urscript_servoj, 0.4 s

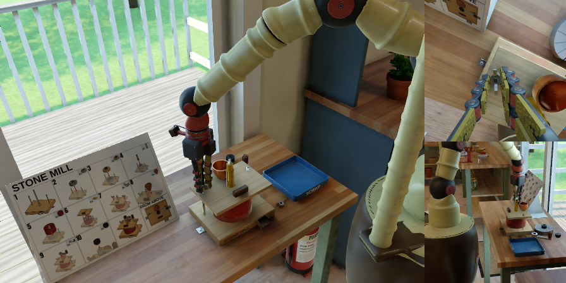R joints -61 22 31 81 0 45 -168, 333 539 161, 0 0 -100, 75 -67 0, 17. Torso joints 262. Camera -508 666 892, 81 -16 -56, -23 -97 -5
servoj([-1.0580, 0.3818, 0.5463, 1.4186, 0.0003, 0.7860, -2.9261])
rq_move(221)
set_torso([0.262])

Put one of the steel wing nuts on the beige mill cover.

servoj([-1.0574, 0.3835, 0.5495, 1.4198, 0.0014, 0.7785, -2.9273])
rq_move(237)
